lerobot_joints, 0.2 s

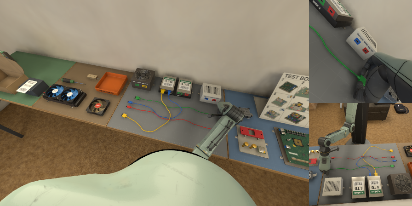R joints 23 19 95 11 -75 -34, 672 -203 -1, 7 -20 -98, 99 14 5, 10, tips 22 35 129, 24 75 130, 8 53 89, -13 48 79. Torso joints 572. Base. Head 23 54. Camera 97 29 743, 55 23 -81, 39 -92 0
{"j1.pos": 23.0, "j2.pos": 19.2, "j3.pos": 95.3, "j4.pos": 11.2, "j5.pos": -74.8, "j6.pos": -33.9, "grip.pos": 9, "thumb_x.pos": 21.7, "thumb_y.pos": 34.9, "thumb_z.pos": 128.5, "index_x.pos": 23.6, "index_y.pos": 75.1, "index_z.pos": 130.3, "middle_x.pos": 8.0, "middle_y.pos": 52.6, "middle_z.pos": 89.4, "ring_x.pos": -13.4, "ring_y.pos": 48.2, "ring_z.pos": 79.4, "t1.pos": 571.5, "forward.pos": 0.0, "left.pos": 0.0, "turn_left.pos": 0.0, "pan.pos": 22.7, "tilt.pos": 53.7}

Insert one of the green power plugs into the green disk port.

{"j1.pos": 23.0, "j2.pos": 19.1, "j3.pos": 94.9, "j4.pos": 11.1, "j5.pos": -74.6, "j6.pos": -34.0, "grip.pos": 0, "thumb_x.pos": 23.2, "thumb_y.pos": 41.8, "thumb_z.pos": 125.5, "index_x.pos": 25.1, "index_y.pos": 68.2, "index_z.pos": 126.8, "middle_x.pos": 8.0, "middle_y.pos": 52.6, "middle_z.pos": 86.9, "ring_x.pos": -13.3, "ring_y.pos": 48.2, "ring_z.pos": 77.4, "t1.pos": 571.3, "forward.pos": 0.1, "left.pos": 0.0, "turn_left.pos": 0.0, "pan.pos": 22.7, "tilt.pos": 53.7}
